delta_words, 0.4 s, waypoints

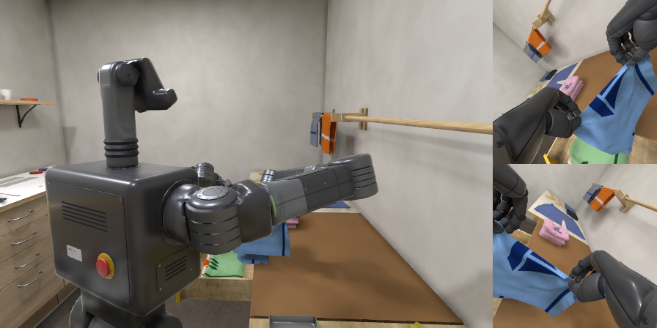R 121 382 1036, 11 97 24, 39 -26 88, 0, tips 17 44 122, 21 58 125, 4 58 125, -13 53 122, -28 55 110. L -37 382 1120, 18 97 19, -68 26 -69, 0, tips 17 -44 122, 21 -59 125, 4 -57 125, -12 -53 122, -27 -55 109. Base. Camera 1390, 0 18 98, 100 1 0

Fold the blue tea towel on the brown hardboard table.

R left 13 away 2 cw 2t500510496i499490496m500496498r500500500l500501500 L left 11 up 1 away 11 cw 3t501488495i499511496m500505498r500500500l500500500 B500500500
